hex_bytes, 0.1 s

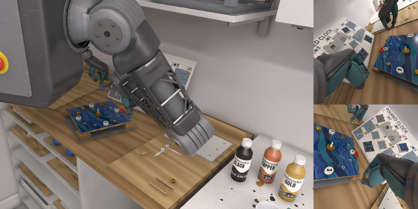R -73 542 982, 14 99 -2, 13 1 99, 2, tips 15 36 124, 16 60 125, 7 44 63, -10 42 56. L -241 517 1214, 4 100 0, -100 4 8, 0, tips 21 -44 80, 18 -48 125, 7 -44 74, -10 -40 66. Base. Camera 1522, 3 45 89, 100 -6 0

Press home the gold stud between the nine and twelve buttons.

8B28D37E77F78E6786FFF8008008008008008008008008008008008007E98058077E88067F2FFF800800800800800800800800800800800800800800800
